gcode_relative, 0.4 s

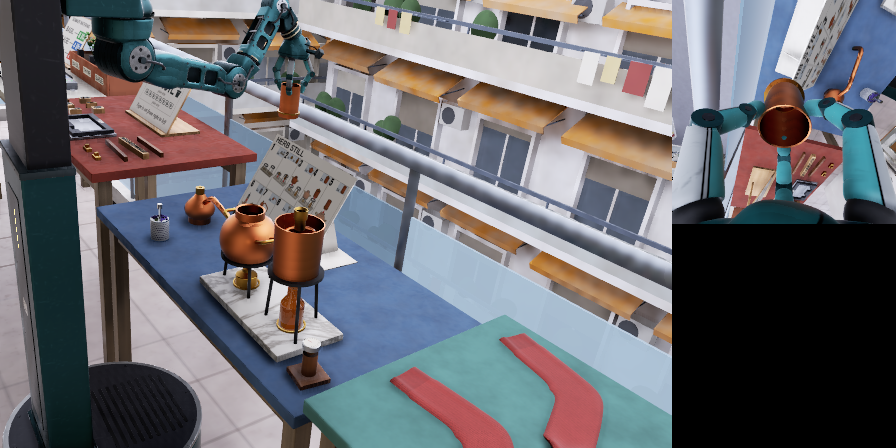R 634 167 416, -1 0 -100, -99 15 1, 53, tips 0 -34 151, 30 18 152, -30 17 152. Base. Camera -368 -1422 822, 56 72 -41, 81 -57 11

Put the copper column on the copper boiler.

G91 G1 X0.3 Y-1.3 Z-0.1 A0.0 B0.0 C0.0 S38.1
M100 (base) -63.7 5.5 -10.1
